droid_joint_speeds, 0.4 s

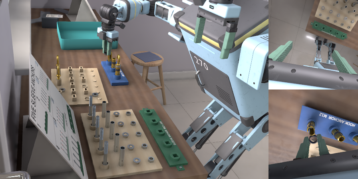R joints 139 95 -109 116 -92 90 -1, 376 -499 98, 0 0 -100, -39 92 0, 23. L joints 25 137 39 108 144 -96 41, 368 278 419, 0 0 -100, 0 -100 0, 110. Torso joints 346. Base. Camera 907 907 689, -40 -79 -47, -91 41 9

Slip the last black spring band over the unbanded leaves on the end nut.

[0.00, 0.03, 0.01, 0.02, -0.01, 0.01, -0.01, 1.00, 0.00, 0.00, 0.00, 0.00, 0.00, 0.00, 0.00, 0.00, 0.000, 0.000, 0.000, 0.000]
